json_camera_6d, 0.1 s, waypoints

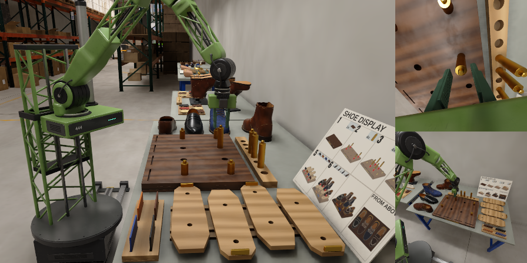R 98 -17 1242, -1 96 29, 100 -1 7, 40. Base. Camera 467, 1 -96 -29
{"arm": {"position": [0.098, -0.017, 1.242], "rotation": [-0.073, -0.294, 0.953, 0.997, -0.008, 0.074], "gripper": 0.040}, "base": [0.000, 0.000, 0.000]}

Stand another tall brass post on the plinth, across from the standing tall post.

{"arm": {"position": [0.111, -0.053, 1.227], "rotation": [-0.073, -0.288, 0.955, 0.997, -0.010, 0.073], "gripper": 0.040}, "base": [0.000, 0.000, 0.000]}
